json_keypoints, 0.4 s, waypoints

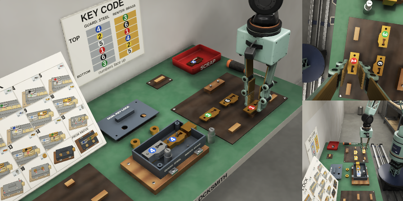R 605 -73 55, 0 0 -100, 86 -52 0, 30. Base. Camera 619 887 750, 26 -77 -59, -96 -26 -8
{"arm": {"points": [605.1, -72.7, 174.8, 583.9, -60.1, 54.7, 627.0, -86.2, 54.9]}, "base": [0.0, 0.0, 0.000]}

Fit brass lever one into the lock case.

{"arm": {"points": [646.6, -34.9, 226.7, 631.4, -26.2, 106.7, 661.7, -44.5, 106.8]}, "base": [0.1, -0.1, 0.000]}
